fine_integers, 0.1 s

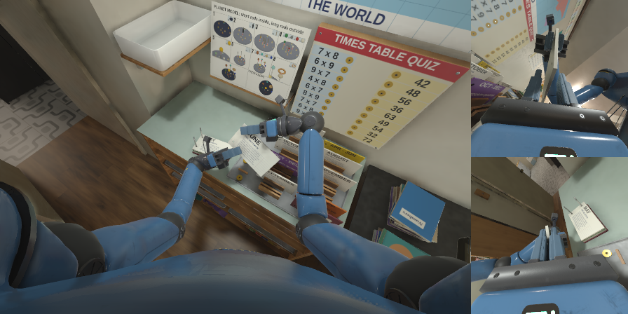R 548 9 277, 12 91 -39, 71 -36 -61, 8. L 502 22 218, 6 -83 56, -70 36 61, 32. Base. Camera 98 5 821, 52 4 -85, 8 -100 0
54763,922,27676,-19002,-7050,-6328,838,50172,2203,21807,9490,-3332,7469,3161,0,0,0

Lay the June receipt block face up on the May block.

54756,944,27620,-19020,-7053,-6321,38,50211,2004,21876,9490,-3330,7468,0,16,0,-2
